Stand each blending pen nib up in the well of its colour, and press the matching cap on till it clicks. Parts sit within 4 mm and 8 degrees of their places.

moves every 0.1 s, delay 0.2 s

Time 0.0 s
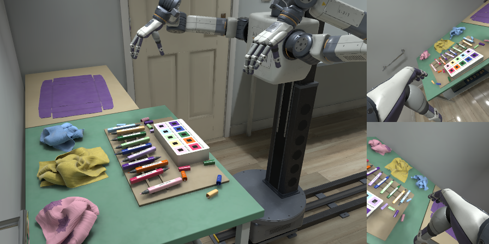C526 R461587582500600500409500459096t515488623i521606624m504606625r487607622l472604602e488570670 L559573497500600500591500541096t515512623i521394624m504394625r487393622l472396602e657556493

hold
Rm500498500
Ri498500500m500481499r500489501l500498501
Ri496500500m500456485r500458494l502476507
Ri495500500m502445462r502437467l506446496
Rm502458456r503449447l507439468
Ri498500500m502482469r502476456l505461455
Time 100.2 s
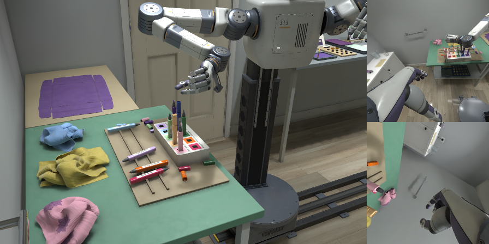C526 R497590495410518460541499409016t515525625i515569625m506543574r490540566l478539559e466548577 L641549526478594526565494575096t515512623i521394624m504394625r487393622l472396602e724506591

R500500500
hold
hold
B500500499
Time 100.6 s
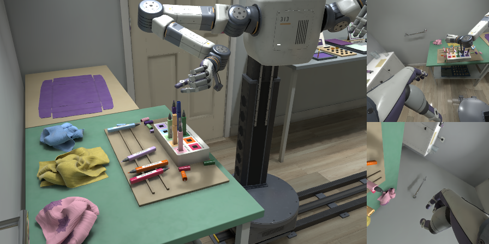C526 R497590494410518460541499409016t515525625i515569625m506543574r490540566l478539559e466548577 L641549526478594526565494575096t515512623i521394624m504394625r487393622l472396602e725506591

B500500490
B500500474
B500500456
B500500443
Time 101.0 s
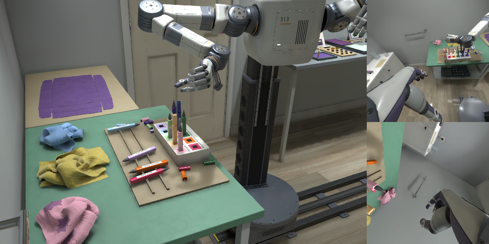C526 R494590497410518461539499408016t515525625i515569625m506543574r490540566l478539559e464548582 L640549525478594527567494574096t515512623i521394624m504394625r487393622l472396602e724506587

B500500436
B500500436
B500500444
B500500458
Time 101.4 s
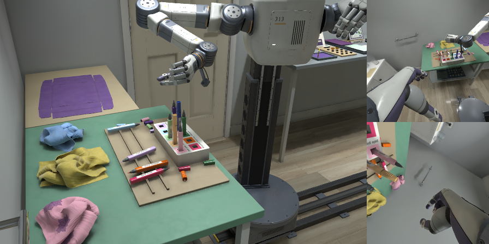C526 R475590516404518477523499403016t515525625i515569625m506543574r490540566l478539559e460548606 L623549520483594530578494562096t515512623i521394624m504394625r487393622l472396602e716506566

B500500475
hold
hold
hold
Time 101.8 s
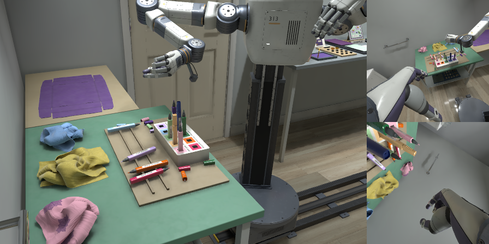C526 R464590530402518487513499401016t515525625i515569625m506543574r490540566l478539559e459548618 L612548518487594532585494553096t515512623i521394624m504394625r487393622l472396602e711506556

hold
hold
R499506494501499496500
R499512488503498491500
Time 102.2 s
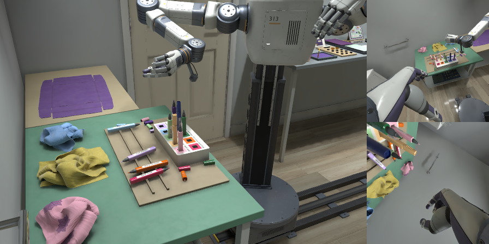C526 R465590530402518487513499401016t515525625i515569625m506543574r490540566l478539559e459548618 L612549518486594532584494553096t515512623i521394624m504394625r487393622l472396602e711506556

R498518481504497487500
R498521477505496484500
R497524475506496482500
R497525475506496481500
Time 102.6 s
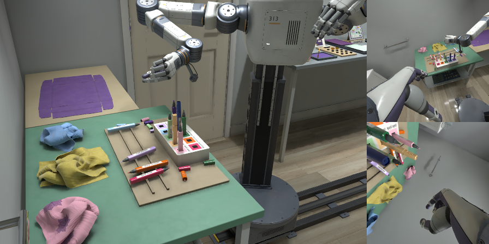C526 R464596524406532486516501401016t515525625i515569625m506543574r490540566l478539559e459550616 L612549518486594532584494553096t515512623i521394624m504394625r487393622l472396602e711506556

R497525475505495481500
R497526474505495481500
R496525474506495481500
R496526474506496481500
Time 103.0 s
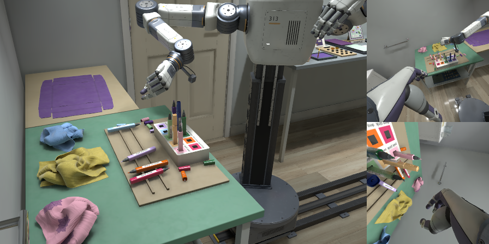C526 R464607514419556484522504403016t515525625i515569625m506543574r490540566l478539559e458553613 L612548518486594532584494553096t515512623i521394624m504394625r487393622l472396602e711506556

R496526475506496481500
R496526474506496481500
R495526474505496481500
R496526474505496482500
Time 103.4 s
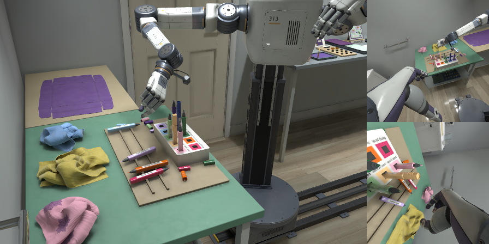C526 R463619503438577486529506405016t515525625i515569625m506543574r490540566l478539559e458559606 L612548518486594531584494553096t515512623i521394624m504394625r487393622l472396602e711506556

R496526474505495482500
R496527474506495481500
R495527474506496481500
R495527473506496481500
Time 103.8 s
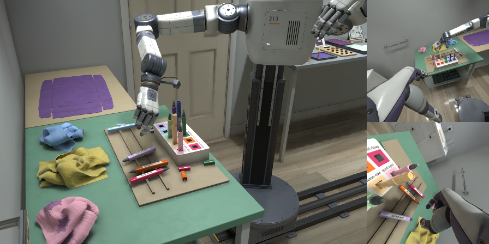C526 R462630492461591490537505407016t515525625i515569625m506543574r490540566l478539559e459567596 L612548518486594531584494553096t515512623i521394624m504394625r487393622l472396602e711506556

R495527473505496482500
R496527475505496483500
R497523480504497486500
R498519485503497489500
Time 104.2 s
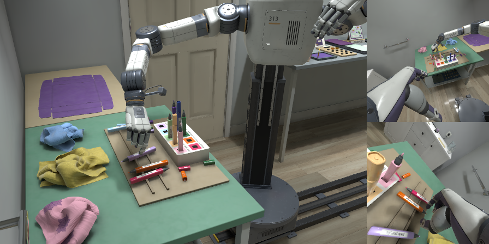C526 R461642482487599496543502410016t515525625i515569625m506543574r490540566l478539559e465578581 L612548518486594531584494553096t515512623i521394624m504394625r487393622l472396602e711506556

R498510493
R499504498
hold
hold
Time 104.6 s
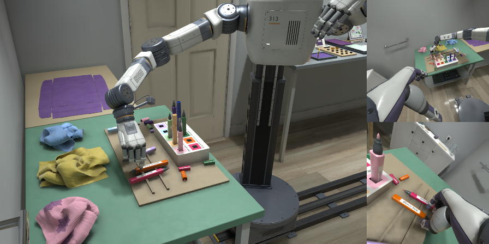C526 R461648476500600500546500411016t515525625i515569625m506543574r490540566l478539559e470583572 L612549518486594532584494553096t515512623i521394624m504394625r487393622l472396602e711506556

hold
R500508500501501500500t500506500i500495500
R500515500
R501516500t500506500i500494500
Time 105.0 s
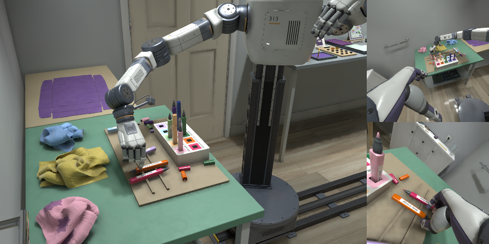C526 R461648476499600500546500411016t515525625i515569625m506543574r490540566l478539559e470583572 L612548518486594532584494553096t515512623i521394624m504394625r487393622l472396602e711506556

R500511500t500505500i501494500
Rt500505500i501494500
Rt500505500i501494500
Rt500503499i500496499
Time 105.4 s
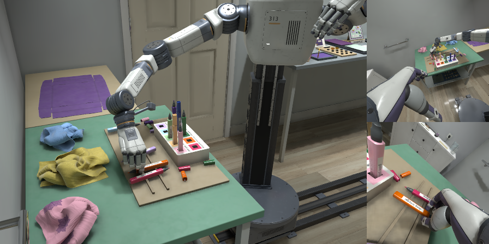C526 R461654477500600500545500411005t515532625i516562626m506543574r490540566l478539559e472585571 L612549518486594532584494553096t515512623i521394624m504394625r487393622l472396602e711506556

Rt501507497i501492497m500500497r500500498l500501498
Rr500500497l501500497
R501498500t501510497i502491497m500500497l501501497
R502488501499500501500i501492498m500500497r500500497l501501498e493490506
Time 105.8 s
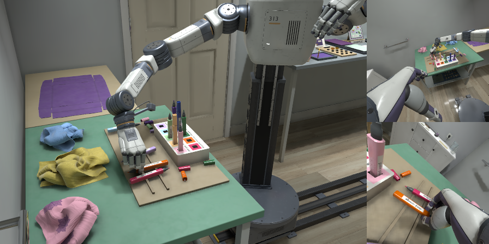C526 R461654477500600500545500411004t515533625i516560626m506543573r490540565l478539558e472585571 L612548518486594532584494553096t515512623i521394624m504394625r487393622l472396602e711506556

R503475503499500503500m500500497r500500497l500500498
R506460506497500505500m500500497l500500498
R510451508496500508500i501491497m500500497r500500497l500500498
R512446509495500509500
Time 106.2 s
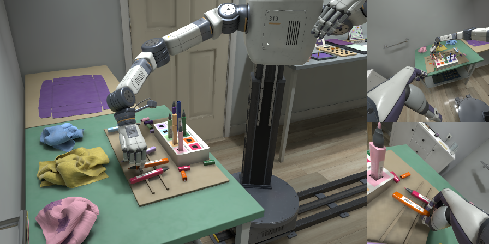C526 R461647477497600499545501411003t515534624i516560626m506544569r490540561l479540555e467579576 L612549518486594532584494553096t515512623i521394624m504394625r487393622l472396602e711506556

R513444509495501510500m500500497r500501498l500501498
R514445510495501511500
R514447511495500511500
R516452512494500512500m500501499r500501499
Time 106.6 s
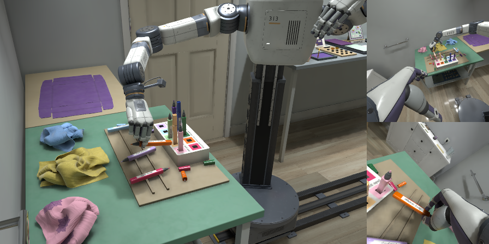C526 R466625481483598492544501410003t515534624i516560626m507544566r490540559l479540553e461569587 L612548518486594532584494553096t515512623i521394624m504394625r487393622l472396602e711506556

R518461514494500514500
R520473515493500516500
R520484516492500517500
R521493516492501518500
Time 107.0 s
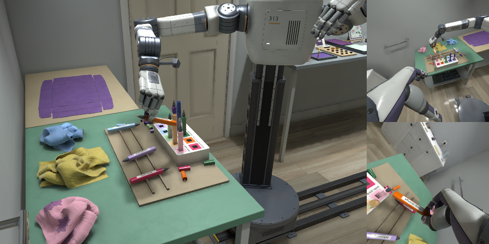C526 R472607486465592484544501410003t515534624i516560626m507545565r490541558l478541552e459562595 L612548518486594532584494553096t515512623i521394624m504394625r487393622l472396602e711506556

R521498516492501518500
R521501516492500518500
R520502516492500518500
R520503516492501518500
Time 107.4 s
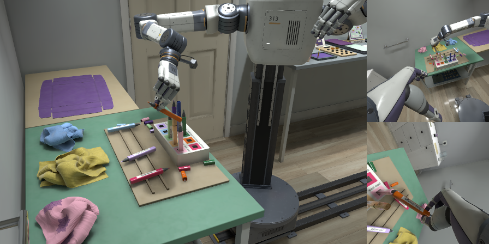C526 R480603492443578474543502410004t515534624i516560626m507545565r490542558l478541552e459561599 L612548518486594532584494553096t515512623i521394624m504394625r487393622l472396602e711506556

R520503516491501518500
R521503516491500518500
R520504515492500518500
R520508515492501518500
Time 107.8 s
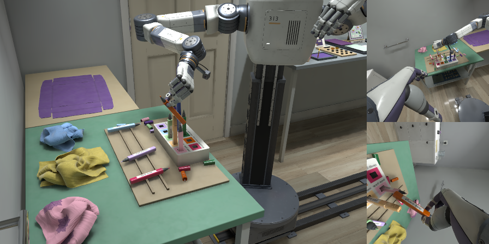C526 R487604499425557466542501409004t515534624i516560626m507545565r490542558l478541552e459565598 L612548518486594532584494553096t515512623i521394624m504394625r487393622l472396602e711506556

R519512515491501518500e506522483
R519518515491501518500
R519522515492501518500
R519527515492501518500
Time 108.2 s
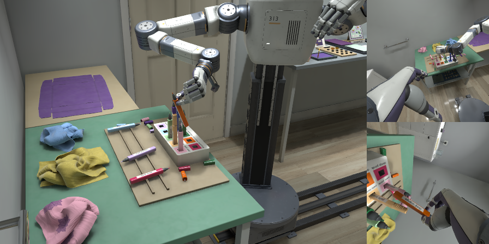C526 R495606505414532461541501409004t515534624i516560626m507545565r490542558l478541552e461574592 L612549518486594532584494553096t515512623i521394624m504394625r487393622l472396602e711506556

R517527514492500517500
R513524511494500513500
R509521508496500509500
R505512503
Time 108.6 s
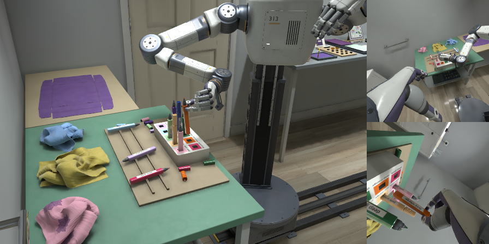C526 R502616511409507460540500409004t515534624i516560626m507545565r490542558l478541552e467587587 L612548518486594532584494553096t515512623i521394624m504394625r487393622l472396602e711506556

R502505501
hold
hold
hold
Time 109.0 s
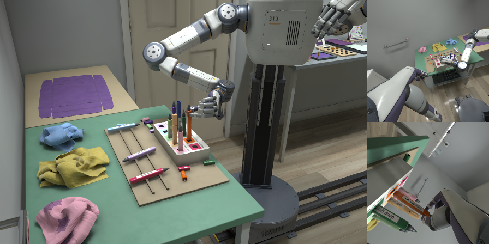C526 R504620512408501460540500408004t515534624i516560626m507545565r490542558l478541552e469590586 L612548518486594532584494553096t515512623i521394624m504394625r487393622l472396602e711506556

R500500499501499501500
R501502499501498501500
R501506500501498500500
R500508500
hold
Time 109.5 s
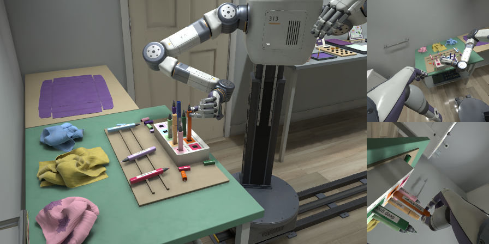C526 R504621512409500458542501409004t515534624i516560626m507545565r490542558l478541552e468590586 L612548518486594532584494553096t515512623i521394624m504394625r487393622l472396602e711506556

R500502500
hold
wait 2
R500512500
R500522500e505508497
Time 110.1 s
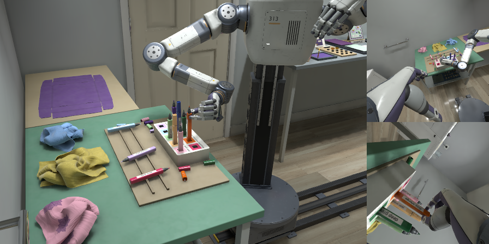C526 R504623512409501458542501409004t515534624i516560626m507545565r490542558l478541552e468591586 L612548518486594532584494553096t515512623i521394624m504394625r487393622l472396602e711506556

R500523500e505508496
R500516499
R500509500
hold
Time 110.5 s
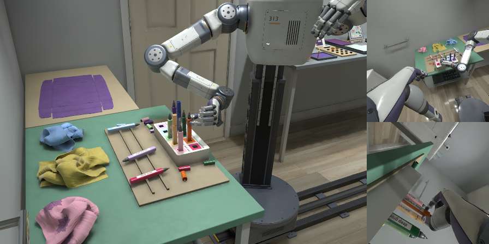C526 R504630512409501458542501409004t515534624i516560626m507545565r490542558l478541552e470594585 L612549518486594532584494553096t515512623i521394624m504394625r487393622l472396602e711506556

hold
hold
Rt500504499i501495499
Rt501500500i500499500
R500500500t500498500i500502500
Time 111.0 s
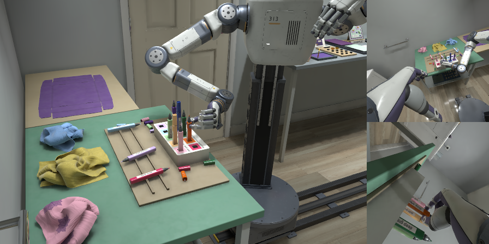C526 R504632512409501458542501409004t515534624i516560626m507545565r490542558l478541552e470594585 L612548518486594532584494553096t515512623i521394624m504394625r487393622l472396602e711506556

Rt500496500i499504500
Rt500492500i500509500m500500502r500500502l500500502
Ri500507500m500501504r500498503
Rt500496500m500499506r500499506l500499505
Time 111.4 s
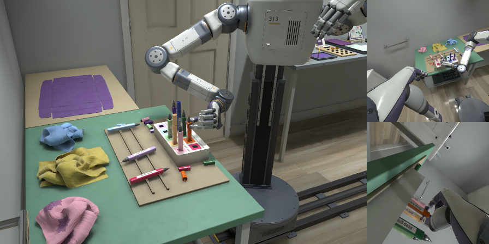C526 R504632512409501458542501409008t515530624i515563626m507545565r490542558l478541552e470594585 L612548518486594532584494553096t515512623i521394624m504394625r487393622l472396602e711506556

Rm500499505l500499503
Rm500500502r500500504l500500503
Ri500499500m500500502l500500502
Rm499500502r500500502
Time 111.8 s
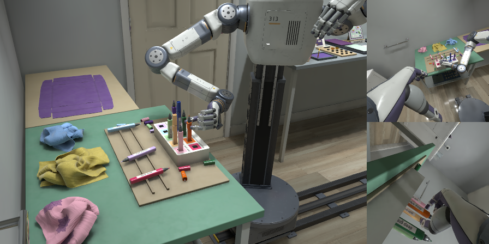C526 R504632512409501458542501409016t515525624i515569626m507544571r490540564l478540557e470594585 L612548518486594532584494553096t515512623i521394624m504394625r487393622l472396602e711506556

Rm499499503l501499502
R500493500m500500502
R500481500
R497470499501498499500m500500501
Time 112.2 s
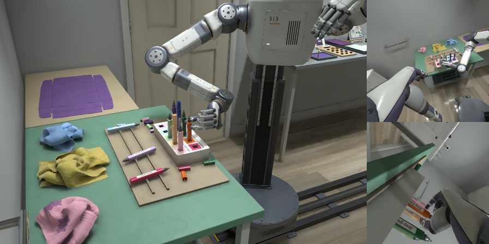C526 R504631512409501458542502409016t515525624i516568626m506543573r490540566l479539559e470594585 L612548518486594532584494553096t515512623i521394624m504394625r487393622l472396602e711506556

R492466497503496498500
R485470498506493495500
R477477501508491491500
R470484507509492487500
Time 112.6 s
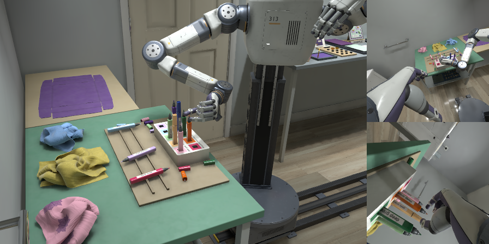C526 R502620511411504454546503411016t515525624i516568626m506543574r490540566l479539559e465583590 L612549518486594532584494553096t515512623i521394624m504394625r487393622l472396602e711506556

R466490513509494484500
R464494518508496482500
R465499522508498482500
R465504525508499482500
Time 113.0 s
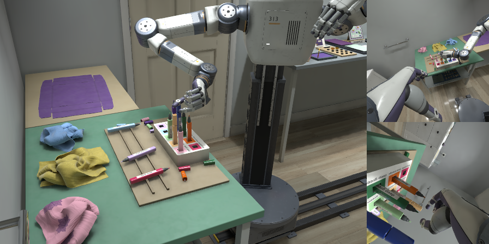C526 R490615514419527447555504417016t515525624i516568626m506543574r490540566l479539559e458559609 L612549518486594532584494553096t515512623i521394624m504394625r487393622l472396602e711506556

R464510527509501481500
R463516529509502481500e512465537
R465522529509502482500e511477530
R464526530510502482500e510485525
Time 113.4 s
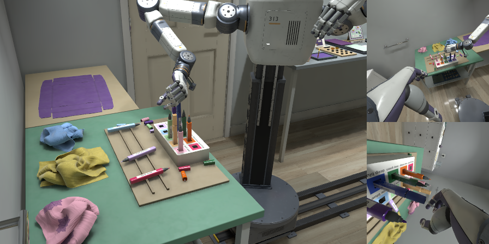C526 R476618525429552452556499417016t515525624i516568626m506543574r490540566l479539559e462541626 L612548518486594532584494553096t515512623i521394624m504394625r487393622l472396602e711506556

R465528530510503483500
R464529531510504483500
R466530531511504483500
R465530532511504483500
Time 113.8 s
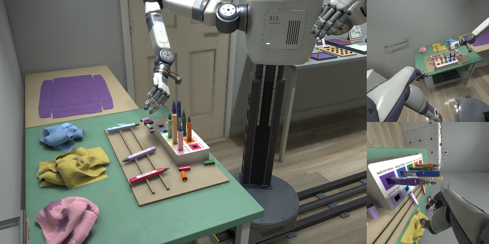C526 R463628536442572462553497415016t515525624i516568626m506543574r490540566l479539559e464537633 L612548518486594532584494553096t515512623i521394624m504394625r487393622l472396602e711505556

R466529531511504484500
R470527528510504486500
R476524523508503489500
R485516514505501493500
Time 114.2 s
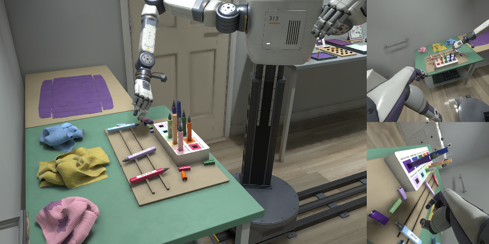C526 R448642551461590478546499411016t515525624i516568626m506543574r490540566l479539559e466543640 L612548518486594532584494553096t515512623i521394624m504394625r487393622l472396602e711506556

R494507506
R500502501501500499500
R501500500
hold
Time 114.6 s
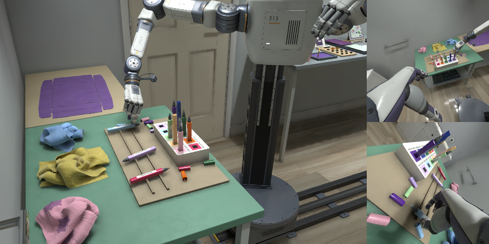C526 R443648557469594484545500411016t515525624i516568626m506543574r490540566l479539559e465546640 L612548518486594532584494553096t515512623i521394624m504394625r487393622l472396602e711505556

R499501500t500505500i500493500
R499508500500501500500
R500514500t500505500i500493500
R500515500500501500500t500505500i501493500
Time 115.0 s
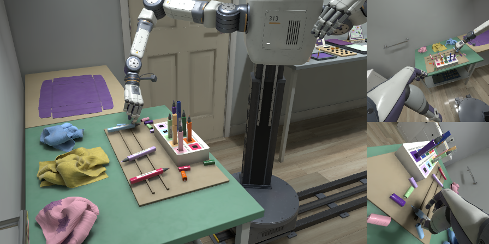C526 R443649557469594485544500410012t515527625i516565626m506543574r490540566l479539559e465547640 L612548518486594532584494553096t515512623i521394624m504394625r487393622l472396602e711505556

R500511500
R500506500t499505500i500496499
Rt500504499i500494498m500500499
Rt501508498i501491497m500500497r500500497l500500498
